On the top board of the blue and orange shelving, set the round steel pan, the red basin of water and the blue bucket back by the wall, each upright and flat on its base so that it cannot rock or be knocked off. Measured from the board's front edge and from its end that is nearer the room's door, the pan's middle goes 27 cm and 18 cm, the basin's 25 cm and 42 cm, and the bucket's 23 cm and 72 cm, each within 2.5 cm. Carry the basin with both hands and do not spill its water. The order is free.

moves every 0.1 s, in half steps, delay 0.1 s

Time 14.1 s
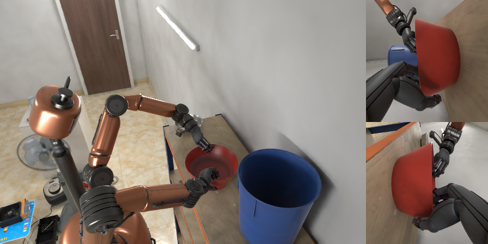C536 R520712432556578526495472596032t512517604i518561606m503562605r489562602e441646356 L518712483570569484495527596031t513482604i518439605m503439605r490438602e416658501

hold
L500500500
hold
Rt500505500i500493500m500495500r500495500 Lt500496500i500505500m500505500r500505500
hold
Rt500505500i500493500m500495500r500495500 Lt500496500i500505500m500505500r500505500
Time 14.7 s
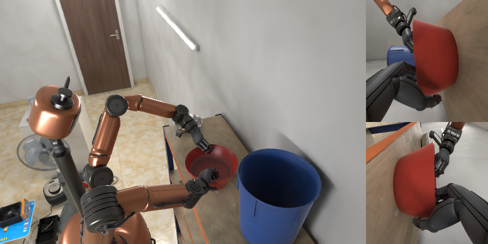C536 R520712432556578526495472596030t512518604i518560606m503561605r489561602e442646356 L517713483570569484495527596029t513482604i518440605m503440605r490439602e417659501

Rt500504500i500493500m500494500r500495500 Lt500497500i500505500m500505500r500505500
Rt500504500i500493500m500495500r500495500 Lt500497500i500505500m500505500r500505500
Rt500504500i500493499m500494500r500495500 Lt500497500i500505500m500505500r500505500
Rt500504500i500492499m500494500r500495500 Lt500497500i500505500m500505500r500505500
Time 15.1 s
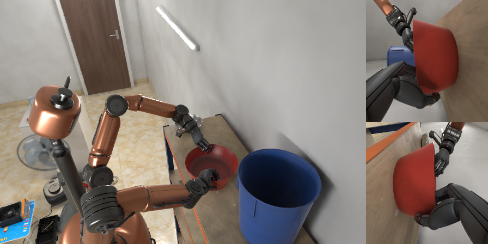C536 R520712432556578526495472596015t512524605i518550606m503553606r489554602e442646356 L517713483570569484495527596018t513477604i518447605m503447605r490446602e417659501

Rt500505500i500494500m500494500r500495500 Lt500497500i500505500m500505500r500505500
Rt500505500i500496500m500494500r500495500 Lt500497500i500505500m500505500r500505500
Rt500505500m500494500r500495500 Lt500502500i500503500m500505500r500506500
Rt500504499i500497499m500499499r500490500 Li500500499m500506500r500500499
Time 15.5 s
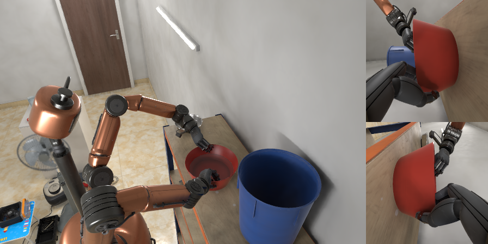C536 R520712432556578526495472596003t513529605i518543606m503546606r489548602e442646356 L517712482570569484496527596009t513474604i518452606m503453606r489451603e417659501

Rt502516493i499489495m501497497 Lt500492498i500506498m500502498r500503499
Rt504528485i498482491m501493495r501495498 Lt502478493i499512495m500505496r501504498
Rt505534480i498480489m501491495r502491496 Lt504469485i499519491m501508494
Rm500493496 Lt504473485i498519490m501509495r501505498
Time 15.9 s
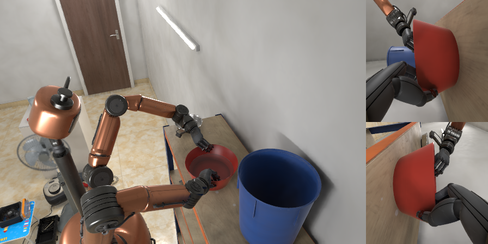C536 R520712432556578526495472596000t513531604i518541605m504543604r488543604e442646357 L517712482570569483496527596000t513467602i518455605m503456605r489454602e417659501

Ri498480489m500492496r502492496 Li499520489m501510495
Rr503491496 Lt503474485i499521489
hold
Lm498510495
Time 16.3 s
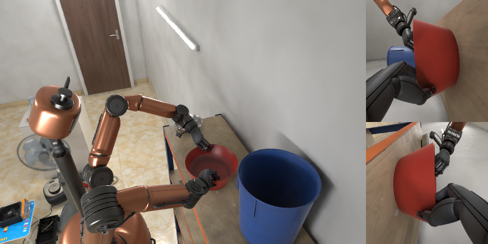C536 R520712432556578526494472596000t512532604i517541605m504542604r489543603e442646357 L518712482570569483496527596000t514465602i518456605m506456604r490455602e417659501

R500496500 L498498503
R500492500 L499494502
R500486500 L501484503
R499478497 L499476502
